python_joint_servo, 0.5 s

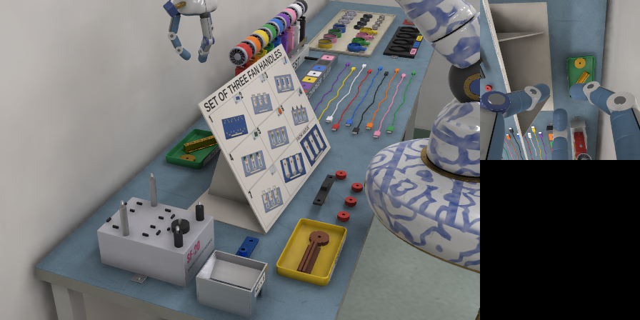R joints 2 40 6 60 -4 80 36, 627 5 314, 0 -1 -100, 84 -54 0, 27, tips 0 -22 146, 19 11 146, -19 11 146. Torso joints 589. Base. Camera 52 1044 714, 36 -79 -49, -91 -42 0
arm.servo_j([0.039, 0.693, 0.098, 1.052, -0.070, 1.404, 0.625])
arm.gripper.move(0.027)
arm.move_thumb(0.000, -0.022, 0.146)
arm.move_index(0.019, 0.011, 0.146)
arm.move_middle(-0.019, 0.011, 0.146)
torso.move(0.589)
base.move(0.000, 0.000, 0.000)

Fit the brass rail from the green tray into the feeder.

arm.servo_j([0.036, 0.692, 0.098, 1.053, -0.072, 1.403, 0.628])
arm.move_thumb(0.000, -0.021, 0.146)
arm.move_index(0.018, 0.011, 0.146)
base.move(0.012, -0.062, 0.028)
